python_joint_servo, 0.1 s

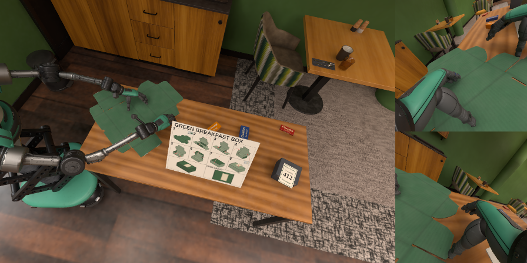R joints 68 26 -29 49 62 -44 -17, 784 -261 37, 28 23 -93, 92 20 32, 96, tips 12 -13 123, 21 106 124, 4 107 125, -13 107 121, -28 104 102. L joints 77 9 -66 62 40 -54 54, 697 -59 17, 4 -31 -95, -100 6 -6, 96, tips 15 13 123, 21 -106 124, 4 -106 125, -12 -107 121, -28 -104 102. Torso joints 169. Base. Camera 566 -849 1065, 31 38 -87, 86 -51 9
right.servo_j([1.189, 0.450, -0.500, 0.848, 1.075, -0.769, -0.303])
right.gripper.move(0.096)
right.move_thumb(0.012, -0.013, 0.123)
right.move_index(0.021, 0.106, 0.124)
right.move_middle(0.004, 0.107, 0.125)
right.move_ring(-0.013, 0.107, 0.121)
right.move_little(-0.028, 0.104, 0.102)
left.servo_j([1.342, 0.161, -1.144, 1.084, 0.691, -0.939, 0.943])
left.gripper.move(0.096)
left.move_thumb(0.015, 0.013, 0.123)
left.move_index(0.021, -0.106, 0.124)
left.move_middle(0.004, -0.106, 0.125)
left.move_ring(-0.012, -0.107, 0.121)
left.move_little(-0.028, -0.104, 0.102)
torso.move(0.169)
base.move(0.000, 0.000, 0.000)

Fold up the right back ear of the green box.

right.servo_j([1.194, 0.458, -0.485, 0.881, 1.084, -0.787, -0.276])
right.move_thumb(0.017, -0.013, 0.123)
left.servo_j([1.339, 0.152, -1.145, 1.062, 0.704, -0.933, 0.930])
left.move_thumb(0.015, 0.012, 0.123)
left.move_ring(-0.012, -0.107, 0.122)
